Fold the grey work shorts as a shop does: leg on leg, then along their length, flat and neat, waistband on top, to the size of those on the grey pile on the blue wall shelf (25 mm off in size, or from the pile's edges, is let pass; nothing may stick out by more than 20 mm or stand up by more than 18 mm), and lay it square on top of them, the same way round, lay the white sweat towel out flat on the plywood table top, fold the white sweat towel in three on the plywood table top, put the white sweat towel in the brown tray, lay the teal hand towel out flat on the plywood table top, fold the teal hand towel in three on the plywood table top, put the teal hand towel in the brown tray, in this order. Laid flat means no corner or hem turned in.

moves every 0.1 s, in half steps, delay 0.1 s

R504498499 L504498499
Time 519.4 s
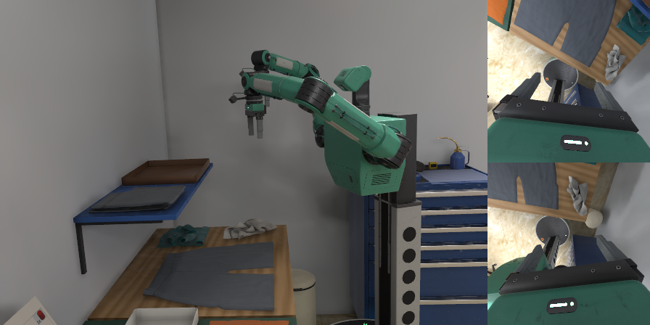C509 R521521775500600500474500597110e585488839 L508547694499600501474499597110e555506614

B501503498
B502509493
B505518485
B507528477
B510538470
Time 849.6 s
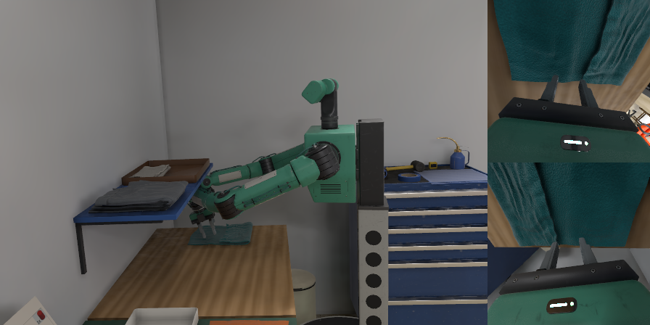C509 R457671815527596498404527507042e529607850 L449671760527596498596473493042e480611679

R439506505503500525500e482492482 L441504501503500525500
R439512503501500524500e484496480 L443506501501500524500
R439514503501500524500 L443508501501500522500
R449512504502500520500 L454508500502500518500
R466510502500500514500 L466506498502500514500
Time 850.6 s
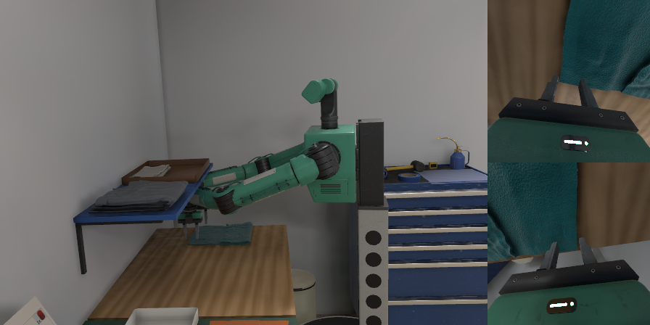C509 R435675817500600499400500507042e524607843 L429674761500600500600500493042e479607683

hold
hold
R504496499
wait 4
Le511522511
Le520542515
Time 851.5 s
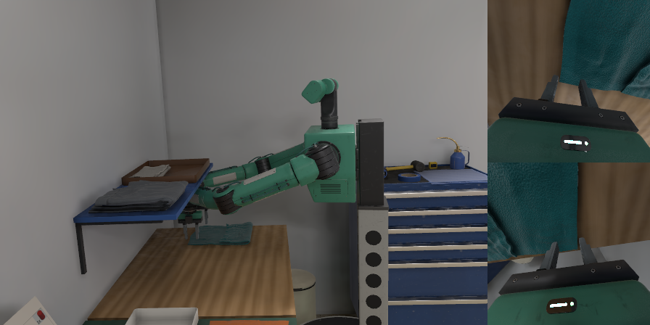C509 R435675817500600499400500507042e524607844 L429674761500600500600500493042e479607683

Le524548519
Le526544521
Le527542525
Le527538527
L502498500500500502500e527536529
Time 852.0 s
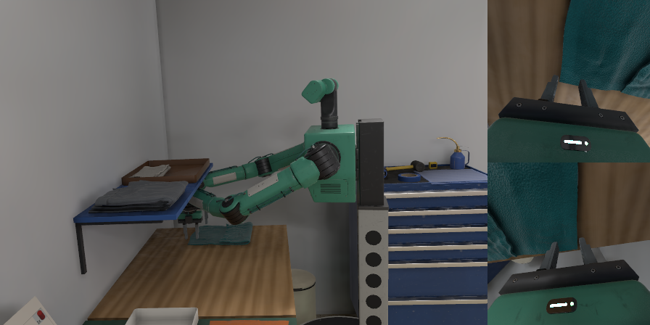C509 R435675817500600499400500507042e524607844 L429674761501600500600499493042e485619686

L502498498e523528525
Le512512518
L500498498
hold
hold
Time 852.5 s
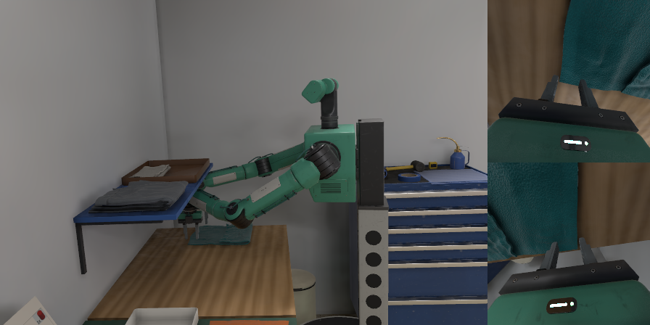C509 R435675817500600499400500507042e524607844 L429674761500600500600500493042e489625690

hold
R500508502 L500506500
R500518504 L498516500
R500524504 L498522502
R500522504 L498522502
R500522504 L500522502
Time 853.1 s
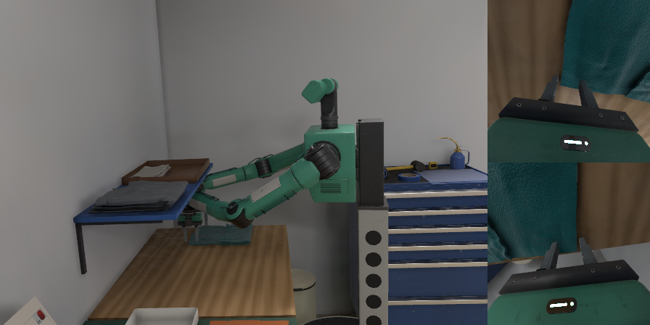C509 R435679818501600499400501507042e524608843 L428678761500600500600500493042e490625691

R498520502 L500520502
R498510500 L500512500
R500506500
hold
hold
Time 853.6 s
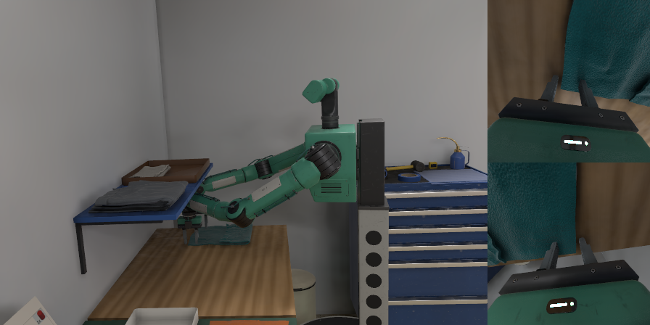C509 R435682818501600499400501507042e523609841 L428681762500600500600500493043e490625693

R502506500502500502497 L500504500500500500497
hold
L500504498500500502497
R500506500500500502497
L500504498500500502497
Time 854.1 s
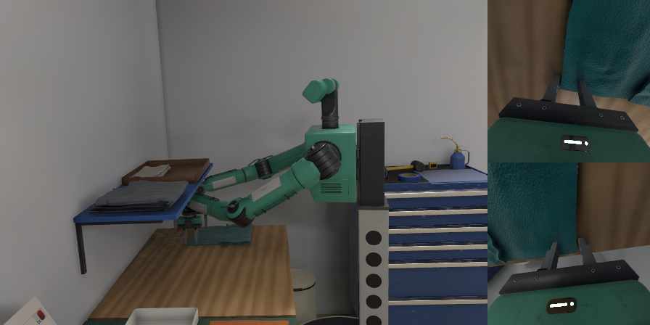C509 R435682818501600500400501507037e523609841 L428681762500600500600500493037e490624693

R500506500500500502497
L500504498502500500497
R500506500500502500497
L500504498500500500497
R500506500500500502497
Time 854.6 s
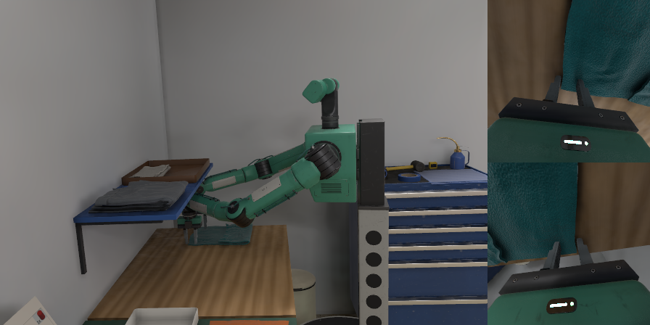C509 R435682818501600500400501507033e523609841 L428681762501600500600499492030e490625693

L500504498500500502497
R500506500502500502497
L500506498500498502497
R500506500500500502497
L500506498500500500497
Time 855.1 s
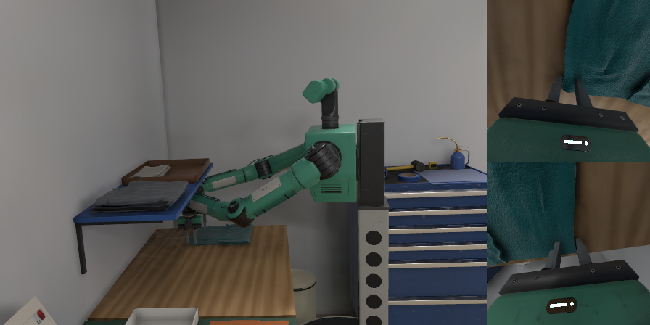C509 R435682818501600500400501507029e523609840 L428681762500600500600500493027e490625693

R502506500500500502497
L500506498500500500497
R502506500500500500497
R500506500500500500497 L500504496502500502497
hold
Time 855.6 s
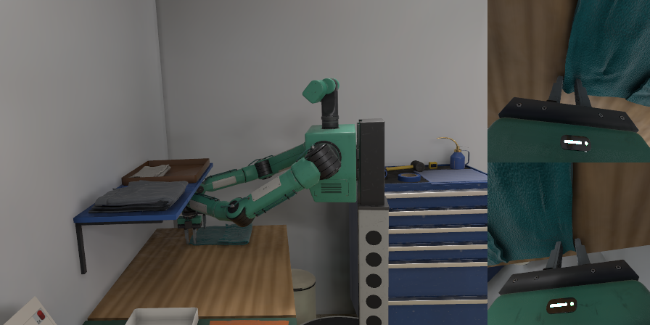C509 R435682818501600499400501507024e523609841 L428681762501600500600499493023e490624693

R500506500502500502497 L500506496500500502497
hold
R502506502500502502497 L500506498500500500497
R502506502500502500500
R502506500500500500497 L500506496500500500497
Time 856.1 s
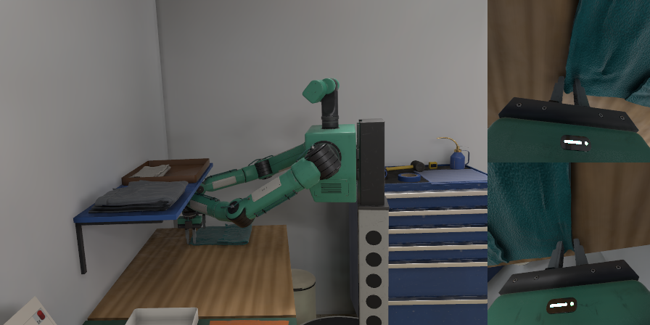C509 R435682818500600500400500507021e523609841 L428681762500600500600500493019e490625693

hold
R500506500500500502497 L500506496500500500497
hold
R502506502502500500497 L499506496500500502497
hold
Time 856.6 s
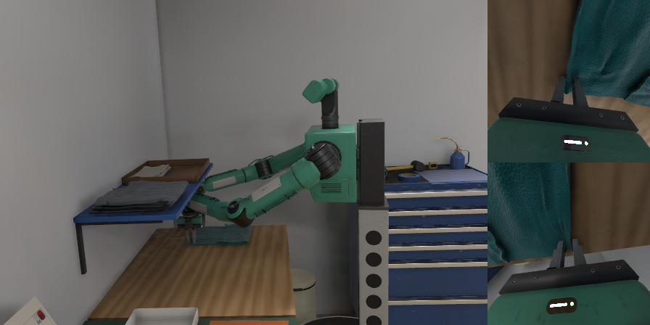C509 R434682818500600499400500507015e523609841 L428681762500600500600500492015e490625693

R502506502500500500497 L500506496500498500497
hold
R500506500500502502497 L500506496498500500497
hold
R502506500502500500497 L500506496500500500497
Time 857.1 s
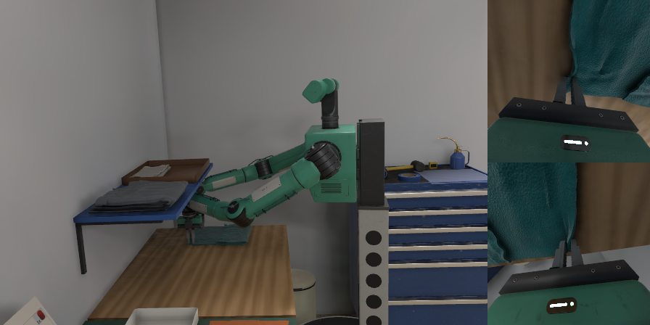C509 R434682818500600499400500507010e523609841 L428681762500600500600500493010e490625693

hold
R502506500500500500497
hold
hold
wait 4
R508492499501500506500 L509492495499500506500
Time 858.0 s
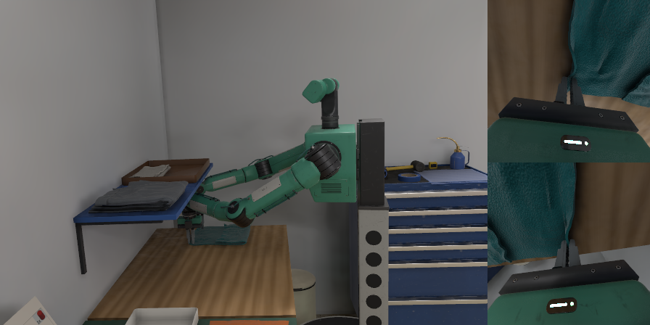C509 R435682818500600500400500507003e523609841 L428681762500600500600500493007e490625693

R516478498503500512500 L517478494500500514500
R529464497502500520500 L529464495502500520500
R541454495501500524500 L541454495501500522500
R547456494501500524500 L549456494501500524500
R549462494501500524500e555494559 L551464492501500524500
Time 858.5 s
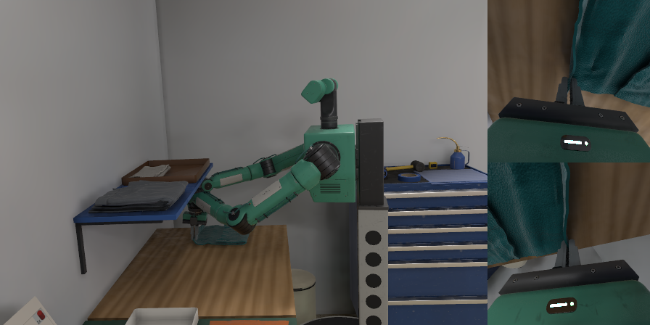C509 R439676818487599501401487507003e532609853 L432675761488599501599512493006e492630684

R551468492501500524500e554494553 L551470492503500523500
R553470492501500522500 L553472492501500522500
R553470492502500520500 L557470493502500520500
R553468494500500518500 L557468493502500518500
R555472493500500518500 L557472493500500516500
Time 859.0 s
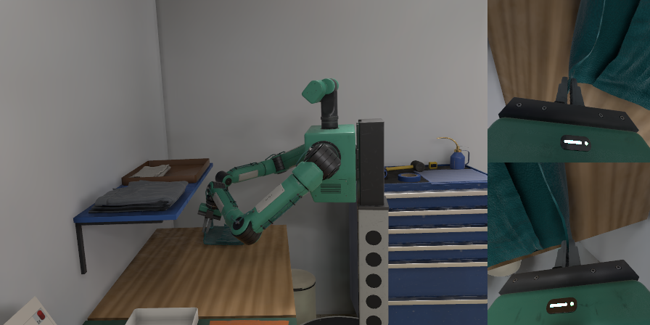C509 R452667816467594503406467506003e548608867 L446666760467594502594533494006e496637674

R555476493502500518500 L557476493500500516500
R557486493502500516500 L559486493500500516500
R559494493500500514500 L562496491502500516500
R559502493500500514500 L562502491502500514500
R559506493500500514500 L562508489500500514500
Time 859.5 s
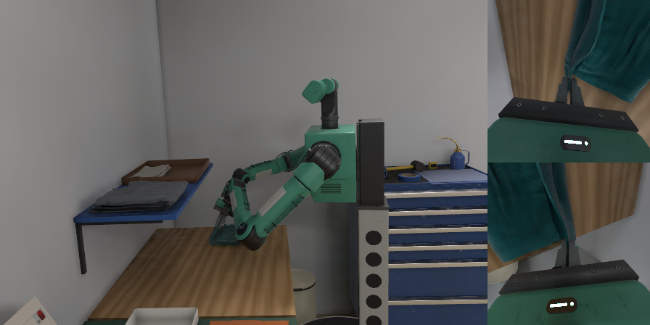C509 R467662815453588503412453506003e562608875 L461661758453588503588548494006e500642669

R558510491502500514500 L560510491501500512500
R556514491501500512500 L559514493501500512500
R553520492501500510500 L557522493501500510500
R551528494501500510500 L555530493501500510500
R549534494501500510500 L551536492499500508500
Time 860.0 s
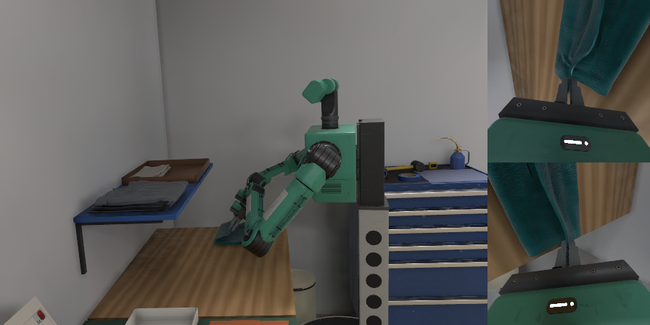C509 R482666813443582504418443506003e576609879 L477665757443582504582557495006e506647666

R545538493501502508500 L547538492499500506500
R535534494 L537534494
R525526495e510504501 L525526495
R512512497 L515516496
hold
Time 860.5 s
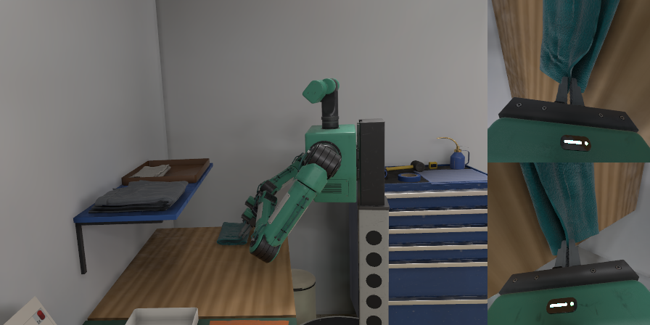C509 R492675812439579504421439506003e583612880 L488674756439579504579561494006e512652663

R500498498
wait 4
R500498498
hold
hold
R504498497 L506500499
R508500497 L510502497
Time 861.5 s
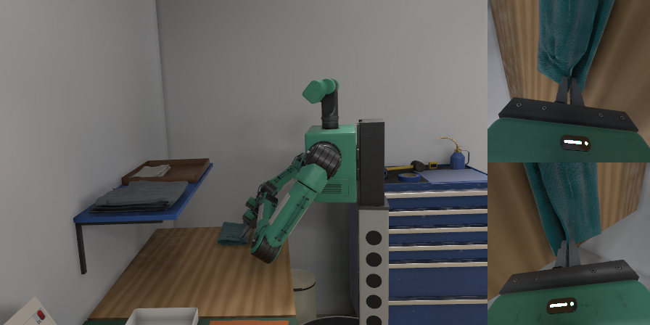C509 R492675812439579504421439506003e583612880 L488675755439579504579561494006e513653663

hold
hold
hold
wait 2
R502496498500500500521 L502498498500500502520
hold
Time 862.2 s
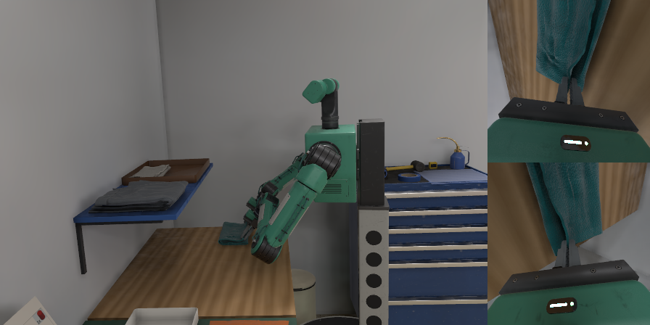C509 R493676812439579504421439506003e584612880 L489675755439579504579561494008e513653663

L502496498
hold
hold
R500496498 L500498498
L500496498
R500494498
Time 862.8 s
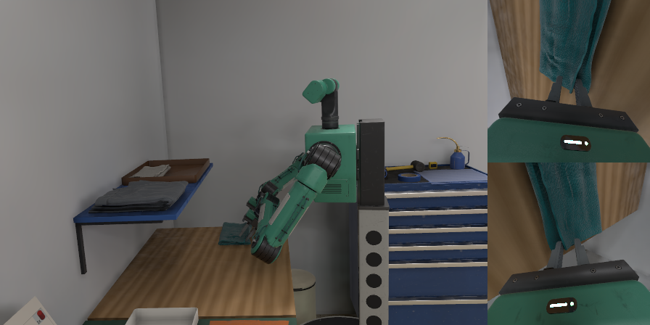C509 R493675812439579504421439506024e584612880 L489675755439579504579562494026e513653663

hold
hold
R502498498
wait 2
R517488496 L514486498e496496503
R529476495 L529474497
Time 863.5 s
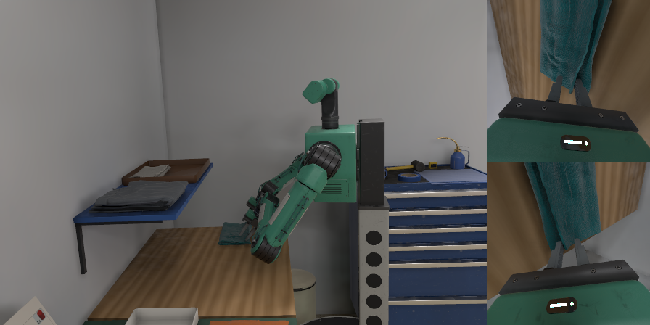C509 R494675812439579504421439506024e584612880 L489674755439579504579562494026e513653663

R532466498498504498500 L531464496504496497500
R526460499495508495500 L525462493507492493500
R516458500487516490500 L517460494510484487500
R510464501484522484500 L511464495514478484500e502502518
R504472502484526484500 L506472497516472482500e452464510
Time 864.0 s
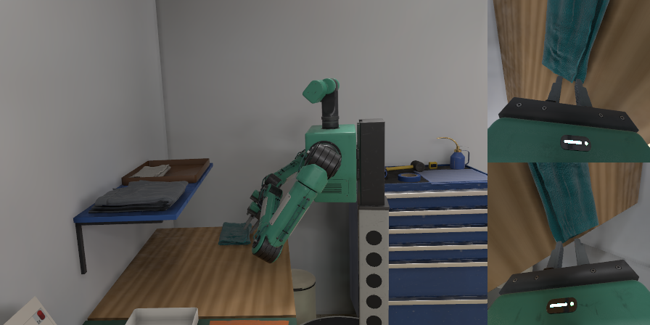C509 R500666812443582504419443517024e587608882 L496665754444583504583556504026e514654666

R500482502484528486500 L500484496514470484500e417436502
R496490503486530486500 L493488493512468483500e432444500
R492492503486530486500 L491492493512470483500e466470500
R488492501485530488500 L488492497512470485500e488486501
R484490500485532488500 L484494496512468485500e496496500
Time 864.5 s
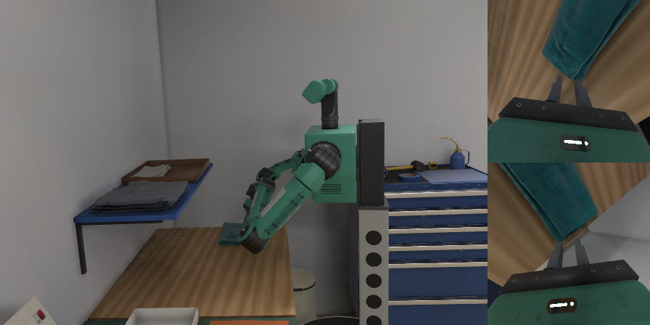C509 R498662813456590505421459545024e583607882 L494661754456590501585542533026e502644667

R484494502488532486500 L480494498514468486500e504502500
R482496500486530486500 L480496498514470486500e506506499
R480496500485530488500 L480496498514470486500e498500498
R480496500485530488500 L480498496512470485500e491490495
R484498502488532486500 L482498496512468485500e485484492
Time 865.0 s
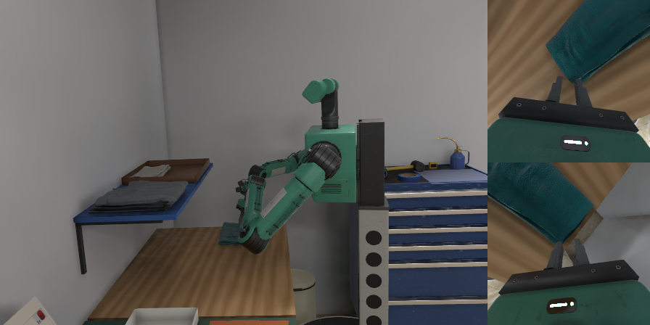C509 R493661814468595503434475570024e576610879 L489661754468595501576525560026e502644667

R484498502490532487500 L484498498510468487500e485484494
R486500500491532489500 L484498498510468487500e484484496
R486498500491532489500 L484500498508468487500e485482494
R486500502492532487500 L484502496508468487500e483482494
R484500500492532487500 L486500498508468487500e483482494
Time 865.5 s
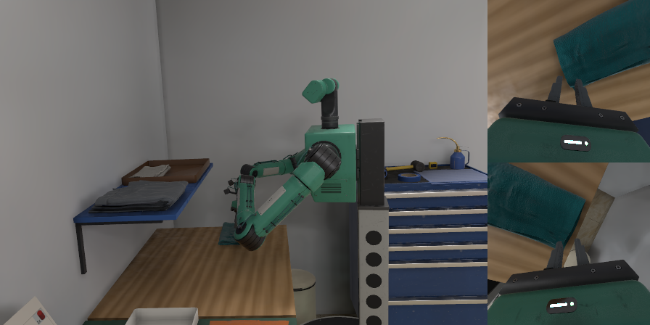C509 R489661815480598502455489589024e570612876 L485661753480598501557511582026e498640666

R484500502492532487500 L486500498508468485500e485482494
R486500502492534487500 L484500498506466485500e485480492
R486502500491532489500 L484502498506466487500e485482492
R486502500493532489500 L484504498508468487500e485482490
R484502500494532487500 L484504498508468487500e486482486
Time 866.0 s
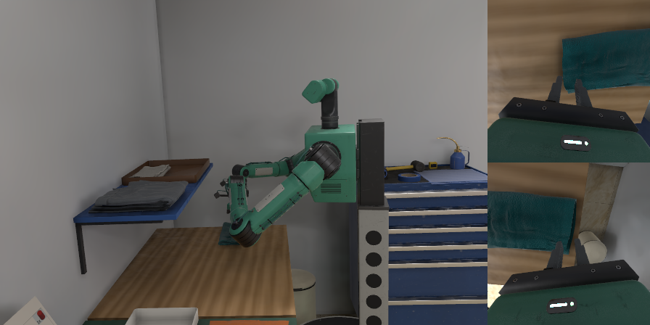C509 R485662815491600498483501599024e564615872 L480662754492600502530500595026e494635664

R484504500492532487500 L484504498508468487500e487482488
R486504498493526491500 L488504499505474489500e489484491
R492502499495518493500 L492502499505482493500e493488493
R498500498499510496500 L498500500502490496500e496494498
hold
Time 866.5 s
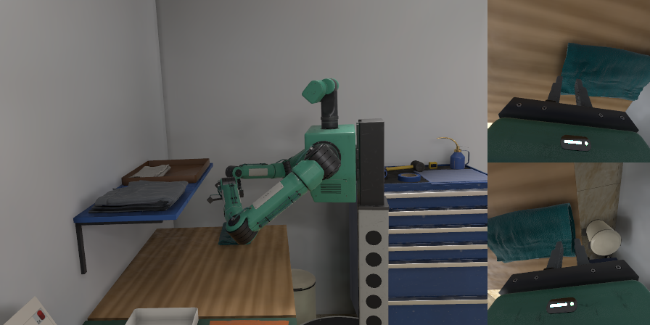C509 R481664816500600493507507600024e560617869 L477663754500600507507493599026e491631661

hold
hold
R500506496498500502528 L504506499502500500526
R501514494496500501500 L506516501504500500500
R503524490496500500500 L506526501506500499500
R503528488494500501500 L506530501506500499500
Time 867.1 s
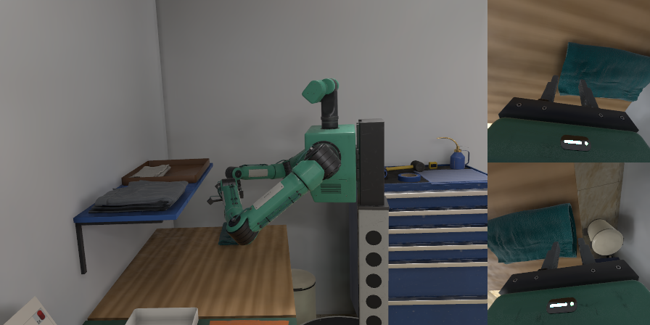C509 R481665815499600492507508599049e560618869 L477665754501600508507492599052e492632660

R503532488494500501500 L506532501506500501500
R501532492494500501500 L506532501508500501500
R501534494494500499500 L504532500
R500532496 L502532498504500499500
R502532496498500502500 L502532500
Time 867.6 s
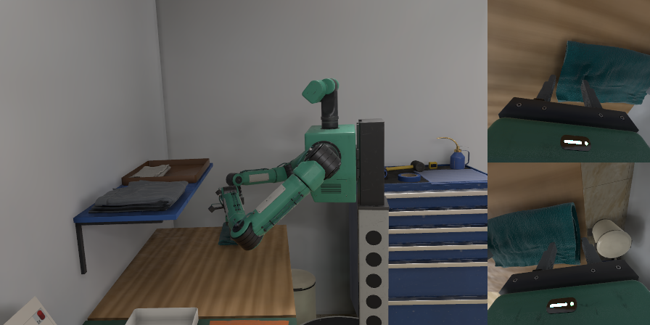C509 R481674813499599486507514599052e562622867 L478673755501599513507487599052e496636657

R502532496498500502500 L500530498502500500500
R502526498 L502524500
R500516498 L502516500502500500500
R500508498 L502508500
hold
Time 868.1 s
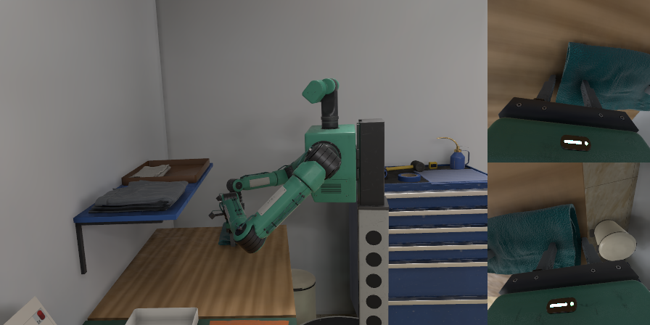C509 R481681813499599485507515599052e564625866 L478680755501599515507485599052e498638657

hold
R500508496498500500497 L502506498500500500497
L502506500
R501506494500500500497 L502506502500500500497
hold
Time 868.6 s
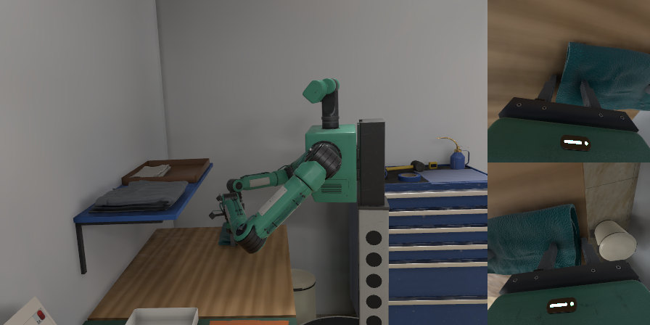C509 R481681813498599484507516599049e564625866 L478680755501599515507485599050e498638656

R503506494498500498497 L501506504500500500497
R503506494
R503506494500500500497 L501506504500500500497
R503506494
R503506494500500500497 L502504502500500498497
